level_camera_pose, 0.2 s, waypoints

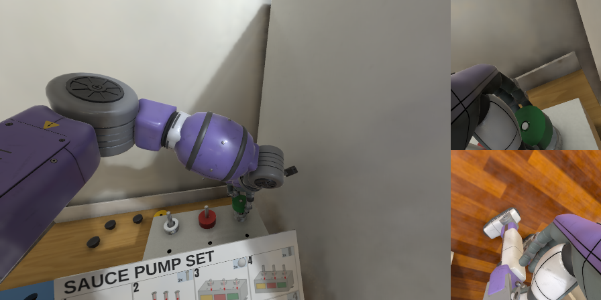R 187 860 -250, -28 51 82, -23 79 -57, 30, tips 15 25 124, 21 69 125, 4 69 126, -12 70 122. L 48 362 355, 0 100 0, 45 0 -89, 49, tips 16 -13 124, 24 -77 125, 6 -77 125, -10 -43 56. Base. Camera 1331, 0 45 89, 100 0 0
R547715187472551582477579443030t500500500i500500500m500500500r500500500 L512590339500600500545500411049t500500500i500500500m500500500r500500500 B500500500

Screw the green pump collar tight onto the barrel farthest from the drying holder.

R547715187472550582477579443030 L512592339500600500545500411034t501482497i499508499m500511497
